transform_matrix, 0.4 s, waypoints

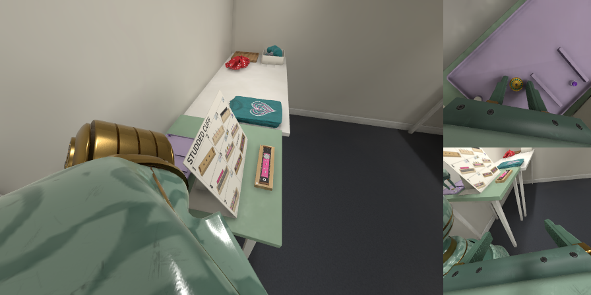R 276 -215 70, 42 81 -42, 89 -45 3, 110. L 88 556 24, 6 32 -94, 98 -19 -1, 38. Base. Head 60 45. Camera 109 71 569, 35 62 -70, 87 -50 0
right matrix: 0.163 0.894 0.417 0.276 0.389 -0.447 0.806 -0.215 0.907 0.031 -0.421 0.070; gripper: 0.110
left matrix: 0.183 0.982 0.056 0.088 0.926 -0.191 0.325 0.556 0.330 -0.007 -0.944 0.024; gripper: 0.038
base: 0.000 0.000 0.000
head: 1.048 0.779

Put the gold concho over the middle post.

right matrix: 0.161 0.894 0.419 0.277 0.388 -0.447 0.806 -0.215 0.907 0.033 -0.419 0.071
left matrix: 0.180 0.982 0.064 0.088 0.928 -0.191 0.321 0.557 0.328 0.002 -0.945 0.015
head: 1.035 0.780
